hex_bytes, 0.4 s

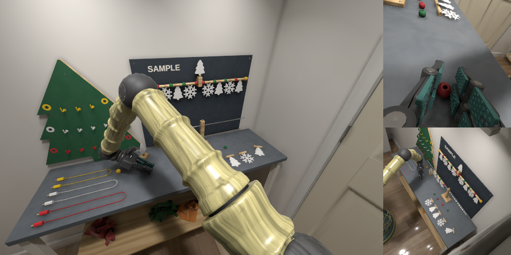R -238 622 598, 85 52 -1, -1 0 -100, 23. Base. Head -41 31. Camera 652, 0 51 86, 100 0 0

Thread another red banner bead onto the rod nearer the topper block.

8B18087937FA7EA7FBD51800800800800800
